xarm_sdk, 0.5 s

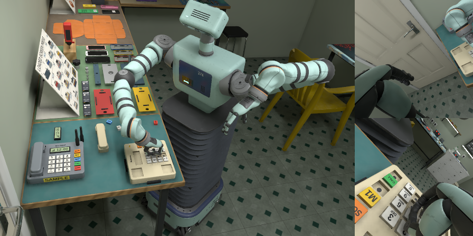R 465 92 32, 0 0 -100, -82 57 0, 0, tips 15 34 88, 17 43 89, 6 36 57. L 377 361 312, 0 0 -100, -98 19 0, 81, tips 13 10 103, 18 -89 104, 3 -90 105. Base. Camera 1148 662 933, -65 -45 -61, -64 76 11
right.set_servo_cartesian([464.5, 92.5, 32.2, 179.7, 0.1, -124.6])
right.set_gripper_position(0)
right.move_thumb(14.9, 33.7, 87.8)
right.move_index(16.5, 43.0, 88.5)
right.move_middle(5.6, 36.1, 56.6)
left.set_servo_cartesian([377.2, 360.8, 312.4, -179.8, 0.1, -101.2])
left.set_gripper_position(850)
left.move_thumb(12.7, 10.3, 103.3)
left.move_index(17.8, -89.0, 104.3)
left.move_middle(3.4, -89.5, 105.2)
base.move(0.0, 0.0, 0.0)

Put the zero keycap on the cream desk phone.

right.set_servo_cartesian([454.7, 16.9, 73.7, 179.9, 0.2, -121.1])
right.set_gripper_position(178)
right.move_thumb(13.8, 18.5, 91.5)
right.move_index(14.2, 59.3, 91.5)
right.move_middle(5.6, 37.0, 62.5)
left.set_servo_cartesian([377.5, 360.5, 312.8, -179.8, 0.1, -101.2])
base.move(0.1, 0.0, 0.0)
